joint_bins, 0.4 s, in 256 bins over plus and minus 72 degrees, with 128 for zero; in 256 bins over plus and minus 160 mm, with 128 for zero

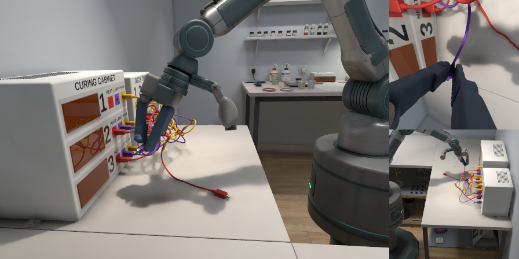R joints -46 30 94 4 29 -58, 500 501 121, 29 36 -89, -93 -12 -36, 9. Torso joints 38. Base. Camera 164 904 314, 45 -84 -30, -88 -47 -3

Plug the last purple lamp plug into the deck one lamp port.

119 125 135 43 130 228 0 128 128 128 128
